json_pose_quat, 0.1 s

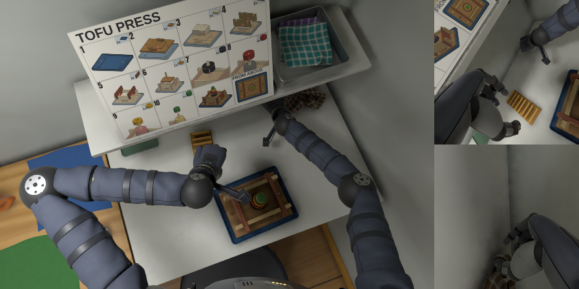R 739 -108 22, 50 -43 -75, 65 76 0, 17, tips 15 24 124, 15 69 125, 6 43 74, -10 40 66, -21 39 60. L 409 108 293, 0 0 -100, -97 24 0, 32, tips 15 -14 124, 15 -79 125, 6 -44 74, -10 -40 66, -21 -39 60. Base. Camera 200 107 1180, 30 0 -96, 3 -100 1
{"right": {"position": [0.739, -0.108, 0.022], "rotation": [0.330, 0.325, 0.878, -0.122], "gripper": 0.017, "thumb": [0.015, 0.024, 0.124], "index": [0.015, 0.069, 0.125], "middle": [0.006, 0.043, 0.074], "ring": [-0.010, 0.040, 0.066], "little": [-0.021, 0.039, 0.060]}, "left": {"position": [0.409, 0.108, 0.293], "rotation": [0.001, 0.617, -0.787, 0.000], "gripper": 0.032, "thumb": [0.015, -0.014, 0.124], "index": [0.015, -0.079, 0.125], "middle": [0.006, -0.044, 0.074], "ring": [-0.010, -0.040, 0.066], "little": [-0.021, -0.039, 0.060]}, "base": [0.000, 0.000, 0.000]}

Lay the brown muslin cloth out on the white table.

{"right": {"position": [0.738, -0.111, 0.021], "gripper": 0.014, "thumb": [0.016, 0.026, 0.124], "index": [0.015, 0.067, 0.125], "middle": [0.005, 0.043, 0.074], "little": [-0.020, 0.039, 0.060]}, "left": {"gripper": 0.033, "ring": [-0.010, -0.041, 0.066]}}
